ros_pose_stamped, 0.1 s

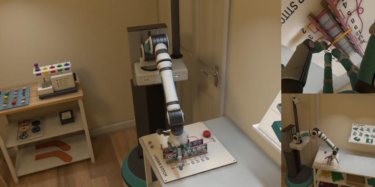R 651 56 86, -23 10 -97, -14 98 14, 15, tips 0 -15 147, 112 -36 129, 9 13 147, -9 12 147, -112 -37 129. Base. Camera 1838 -166 1095, -88 4 -48, 9 99 -9
pose: {position: {x: 0.6514, y: 0.0559, z: 0.0861}, orientation: {x: 0.077, y: -0.989, z: -0.062, w: 0.112}}
gripper: {position: 0.0148}
thumb: {thumb_x: 0.0000, thumb_y: -0.0151, thumb_z: 0.1469}
index: {index_x: 0.1122, index_y: -0.0364, index_z: 0.1294}
middle: {middle_x: 0.0094, middle_y: 0.0128, middle_z: 0.1466}
ring: {ring_x: -0.0090, ring_y: 0.0123, ring_z: 0.1469}
little: {little_x: -0.1124, little_y: -0.0366, little_z: 0.1293}
base: {forward: 0.0000, left: 0.0000, turn_left: 0.000}

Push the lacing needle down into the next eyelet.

pose: {position: {x: 0.6505, y: 0.0567, z: 0.0800}, orientation: {x: 0.085, y: -0.988, z: -0.060, w: 0.113}}
gripper: {position: 0.0145}
index: {index_x: 0.1124, index_y: -0.0366, index_z: 0.1292}
middle: {middle_x: 0.0100, middle_y: 0.0124, middle_z: 0.1465}
ring: {ring_x: -0.0090, ring_y: 0.0118, ring_z: 0.1468}
little: {little_x: -0.1123, little_y: -0.0367, little_z: 0.1292}
